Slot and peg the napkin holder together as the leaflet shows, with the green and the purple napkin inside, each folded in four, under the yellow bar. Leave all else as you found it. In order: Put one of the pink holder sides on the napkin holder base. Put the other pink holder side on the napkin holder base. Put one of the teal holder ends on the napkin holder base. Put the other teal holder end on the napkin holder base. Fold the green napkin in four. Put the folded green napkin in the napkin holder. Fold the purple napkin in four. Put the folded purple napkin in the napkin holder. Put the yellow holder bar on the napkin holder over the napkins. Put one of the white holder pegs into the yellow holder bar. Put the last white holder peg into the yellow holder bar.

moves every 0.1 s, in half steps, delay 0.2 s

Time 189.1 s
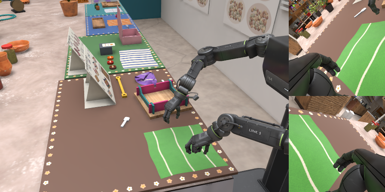C531 R531695506501600499414500449050t512508604i520571606m506571606r492534556l482533550e588640583 L550689443499600502600501491049t513492605i520430605m505430605r492466555l481466549e629630392

L495556503
L500536500
L503518501
hold
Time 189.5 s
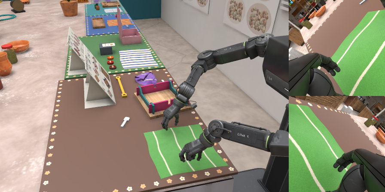C531 R530701506500600500413500450050t512508604i520571606m506571606r492534556l482533550e588642581 L546700444500600500600500499049t513492605i520430605m505430605r492466555l481466549e626636397

hold
hold
R503516501 L502516499
R503532501 L502532499
R502542499 L502542499
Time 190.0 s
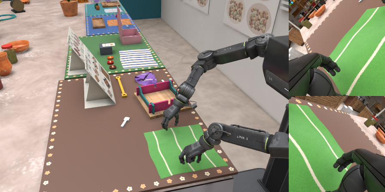C531 R530701506500600500413500451050t512508604i520571606m506571606r492534556l482533550e588642581 L546702444500600500600500499049t513492605i520430605m505430605r492466555l481466549e626636397

R502536499 L503536501
R502524499 L503524501
hold
hold
